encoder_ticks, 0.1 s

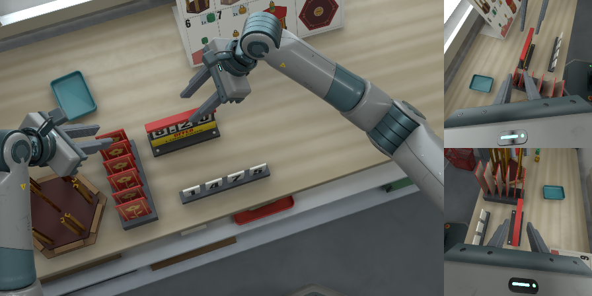R joints 57 5 -42 78 -116 89 -35, 693 98 987, 4 58 -82, 100 -8 0, 50. L joints 52 46 -30 89 -95 91 -41, 685 305 1030, 20 -54 -82, -93 -35 0, 30. Torso joints 764. Camera 203 231 2132, 31 -13 -94, -40 -92 0
2696,2106,1575,2932,728,3065,1647,50,2635,2567,1706,3063,969,3079,1585,30,764

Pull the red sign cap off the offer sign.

2677,2084,1554,2892,705,3020,1626,50,2634,2567,1706,3064,969,3079,1585,30,764
